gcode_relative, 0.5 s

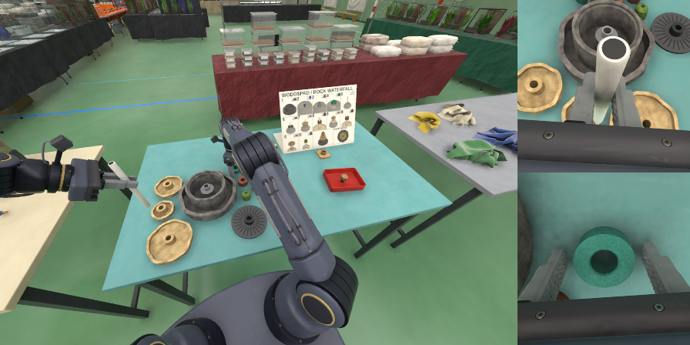R 628 -138 15, 0 0 -100, 78 -62 0, 74. L 477 194 225, 19 -74 -64, -97 -25 0, 15. Base. Head -21 47. Camera 47 -28 607, 63 -25 -73, -37 -93 0

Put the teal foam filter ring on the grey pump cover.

T1 G91 G1 X0.0 Y-0.3 Z-0.3 A0.0 B0.0 C0.0 S45.8
T2 G91 G1 X0.0 Y0.0 Z0.0 A0.0 B0.0 C0.0 S1.4
